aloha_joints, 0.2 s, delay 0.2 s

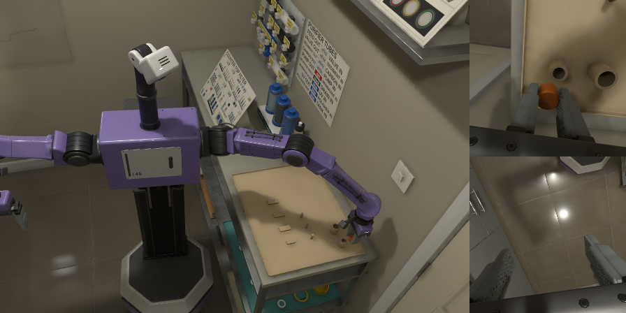R joints 170 78 42 108 0 -156 95, 379 -408 401, 0 0 -100, 0 100 0, 94. L joints 125 51 -38 58 28 -63 44, 345 744 76, 1 0 -100, -100 -6 -1, 27. Torso joints 825. Base. Camera 1091 62 1366, -68 16 -72, 16 98 7
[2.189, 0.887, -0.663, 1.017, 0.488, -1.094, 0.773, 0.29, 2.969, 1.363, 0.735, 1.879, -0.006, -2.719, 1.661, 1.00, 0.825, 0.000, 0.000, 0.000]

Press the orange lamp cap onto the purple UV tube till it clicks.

[2.618, 0.597, -0.872, 1.465, 0.371, -1.059, 0.488, 0.00, 2.970, 1.365, 0.735, 1.879, -0.005, -2.720, 1.662, 1.00, 0.825, 0.000, 0.000, 0.000]
